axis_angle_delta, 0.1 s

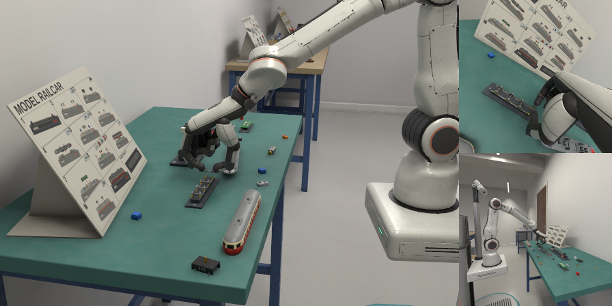R 606 68 31, 0 0 -100, 99 -16 0, 8, tips 25 44 154, 25 85 156, 9 62 97, -14 58 87, -30 57 78. Base. Camera 486 1193 485, 6 -94 -34, -100 -6 0

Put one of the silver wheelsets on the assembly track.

position: 0.8 -1.9 1.9; gripper: 0.6; thumb: 0.0 0.1 -0.1; index: 0.1 -0.2 -0.1; middle: 0.0 0.0 0.0; ring: 0.0 0.0 0.0; little: 0.1 0.0 0.0
